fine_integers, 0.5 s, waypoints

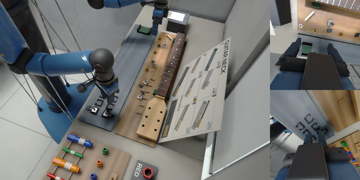R 410 -173 84, 0 0 -100, 88 -48 0, 24. L 473 345 88, 0 0 -100, 0 -100 0, 94. Base. Camera 631 -537 742, -16 55 -82, 94 33 3
40963,-17251,8364,26985,16061,2,2434,47280,34467,8838,-31408,8,4,9400,0,0,0

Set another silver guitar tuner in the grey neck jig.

49543,-9923,8411,31245,3360,-10,2433,47294,34481,8818,-31414,8,5,9400,0,5,-2
